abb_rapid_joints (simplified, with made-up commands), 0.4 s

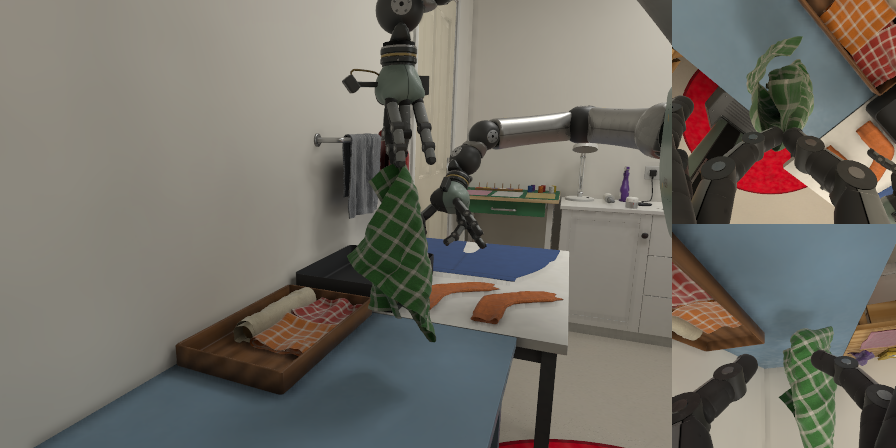R joints 100 63 -104 109 -45 26 -25, 541 -167 216, 11 69 -71, -99 17 1, 43, tips 0 -31 145, 23 101 131, 0 30 147, -23 103 129. L joints 146 10 -131 86 -68 56 -73, 547 99 412, 0 -1 -100, 64 -77 1, 0, tips 0 8 146, 23 -78 145, 0 -8 149, -23 -87 141. Torso joints 706. Camera 283 869 448, 43 -88 -19, -90 -44 0
T_ROB_R: MoveAbsJ [100.3,63.5,-103.8,108.5,-44.6,26.5,-24.8], v10, fine, tool0;
T_ROB_R: g_MoveTo 43.2;
T_ROB_R: Set_thumb [0.0,-31.0,145.2];
T_ROB_R: Set_index [23.0,101.1,130.6];
T_ROB_R: Set_middle [0.0,29.9,146.9];
T_ROB_R: Set_ring [-23.0,103.1,128.6];
T_ROB_L: MoveAbsJ [145.8,10.0,-131.1,85.8,-67.9,56.1,-73.4], v10, fine, tool0;
T_ROB_L: g_MoveTo 0.0;
T_ROB_L: Set_thumb [0.0,8.1,146.1];
T_ROB_L: Set_index [23.0,-77.5,145.0];
T_ROB_L: Set_middle [0.0,-7.5,148.9];
T_ROB_L: Set_ring [-23.0,-87.3,141.1];
Set_torso [706.3];

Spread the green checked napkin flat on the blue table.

T_ROB_R: MoveAbsJ [100.0,63.4,-103.7,108.3,-44.2,27.1,-25.2], v10, fine, tool0;
T_ROB_R: g_MoveTo 43.8;
T_ROB_R: Set_thumb [0.0,-31.4,145.3];
T_ROB_R: Set_index [23.0,102.7,129.1];
T_ROB_R: Set_middle [0.0,29.5,146.8];
T_ROB_R: Set_ring [-23.0,103.6,128.9];
T_ROB_L: MoveAbsJ [145.9,10.0,-131.1,86.0,-67.8,56.1,-73.7], v10, fine, tool0;
T_ROB_L: Set_thumb [0.0,-5.6,139.8];
T_ROB_L: Set_index [23.0,-77.3,145.6];
T_ROB_L: Set_middle [0.0,15.2,136.9];
T_ROB_L: Set_ring [-23.0,-87.2,141.1];
